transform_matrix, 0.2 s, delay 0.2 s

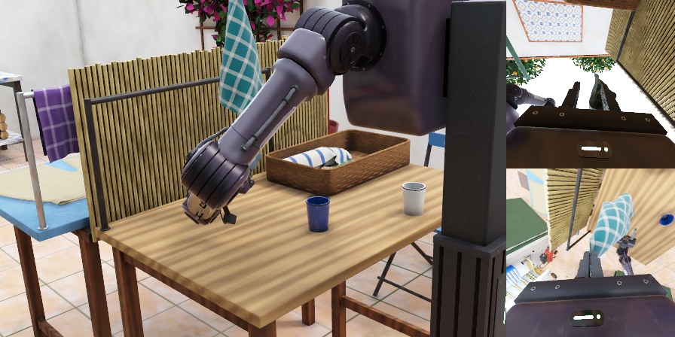R 530 11 594, 34 36 -87, -80 -37 -47, 2. L 456 86 188, 26 -91 31, 96 27 0, 39. Camera -588 998 583, 72 -63 -29, -67 -74 -5
right matrix: 0.493 -0.799 0.343 0.530 -0.856 -0.375 0.356 0.011 -0.156 -0.470 -0.869 0.594; gripper: 0.002
left matrix: 0.081 0.962 0.260 0.456 -0.300 0.272 -0.914 0.086 -0.950 -0.004 0.311 0.188; gripper: 0.039

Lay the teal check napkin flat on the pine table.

right matrix: 0.493 -0.799 0.344 0.530 -0.856 -0.375 0.356 0.011 -0.156 -0.470 -0.869 0.594; gripper: 0.001
left matrix: 0.081 0.962 0.260 0.471 -0.300 0.272 -0.914 0.063 -0.951 -0.004 0.311 0.210; gripper: 0.042
